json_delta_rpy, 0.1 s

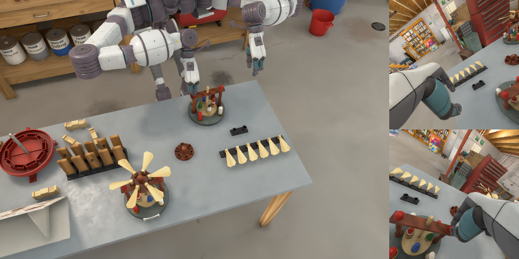R 600 -85 192, 5 -1 -100, 93 -37 5, 0, tips 20 48 152, 25 69 155, 9 54 87. L 656 197 274, 5 -2 -100, -99 13 -5, 22, tips 21 -28 153, 22 -87 155, 9 -54 93. Base. Camera 1475 -479 1299, -50 23 -83, 42 91 0

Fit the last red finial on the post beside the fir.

{"right": {"position": {"x": -0.2, "y": 0.2, "z": 4.2}}}
